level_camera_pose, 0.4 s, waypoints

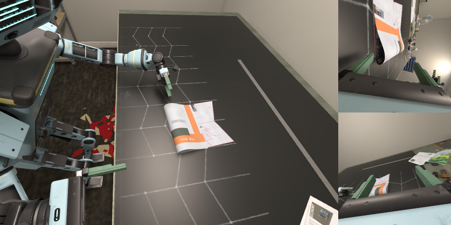R -60 359 43, 95 14 28, 27 7 -96, 110. L 61 639 617, 36 38 -85, -6 -90 -43, 110. Camera 738, 7 81 59, 100 -9 0
R485590261595514528527507404110 L515660404536538415494410457110

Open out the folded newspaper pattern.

L525664389536540415496410456110
